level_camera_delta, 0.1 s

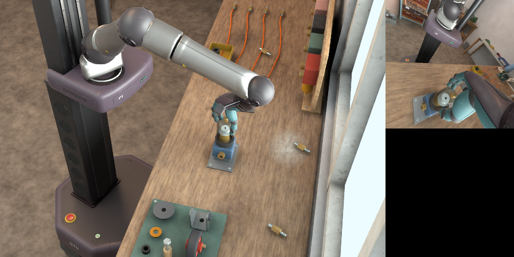R 104 1039 1051, 0 100 0, -52 0 86, 56, tips 15 11 124, 24 82 125, 6 82 126, -10 41 66, -21 39 60. Base. Camera 1179, 1 71 70, 100 -1 0

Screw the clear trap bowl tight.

R499501500499501500491t500505500i500495500m500495500r500500500l500500500 B500500500
